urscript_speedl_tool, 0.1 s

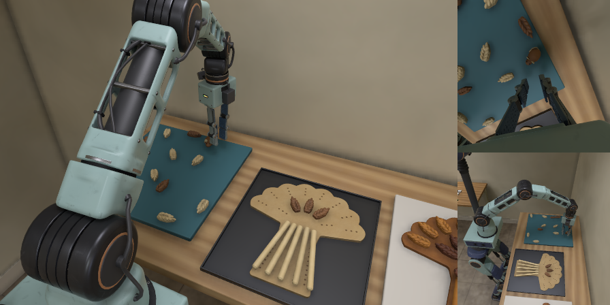R -37 595 877, -1 100 0, 65 0 76, 30. Base. Camera 674, -1 60 80, 100 1 0

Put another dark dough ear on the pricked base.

speedl(in_tool([0.266, 0.058, 0.017, 0.00, -0.03, -0.62]), a=5)
rq_move(200)
set_base([0.000, 0.000, 0.00])
